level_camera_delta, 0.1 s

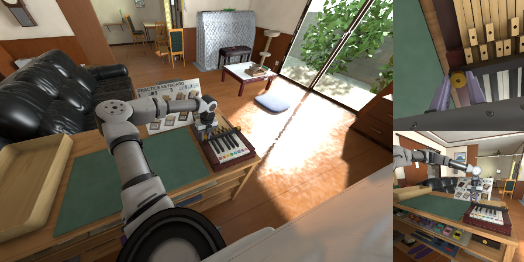R 50 559 491, -1 100 -1, 93 1 37, 27. Base. Camera 662, 0 72 69, 100 0 0

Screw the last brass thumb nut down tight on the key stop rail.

R501500502500558500495 B500500500
